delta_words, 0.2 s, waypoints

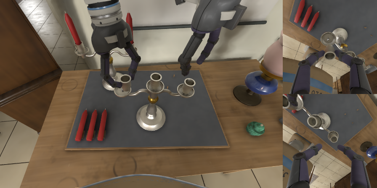R 126 215 245, 1 100 0, 75 0 66, 42, tips 0 -30 146, 0 29 147. L -45 269 245, 14 98 -15, 75 0 66, 24, tips 0 20 146, 0 -20 146. Base. Head -1 54. Camera 529, 0 81 59, 100 0 0

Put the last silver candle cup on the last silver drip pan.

R right 0 close 1t500500500i500500500 L down 5 near 1 tipaway 0 close 15t500492498i500512496 B500500500
